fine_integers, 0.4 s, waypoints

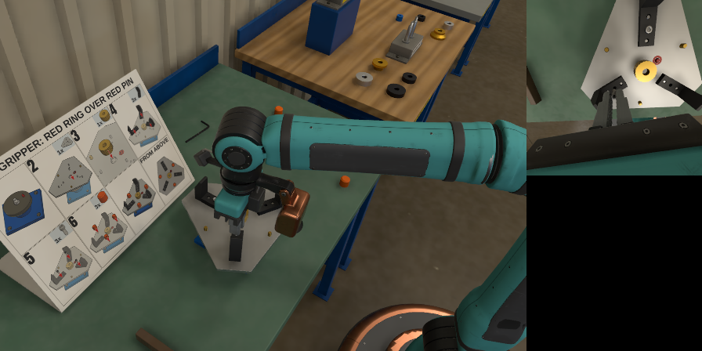R 446 397 126, 0 0 -100, 55 -84 0, 9. Base. Camera 4 715 832, 54 -45 -72, -57 -82 8
44640,39717,12567,30076,8963,-37,858,0,0,0

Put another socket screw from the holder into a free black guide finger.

44581,39647,11542,30109,8984,-36,0,-13,-21,2
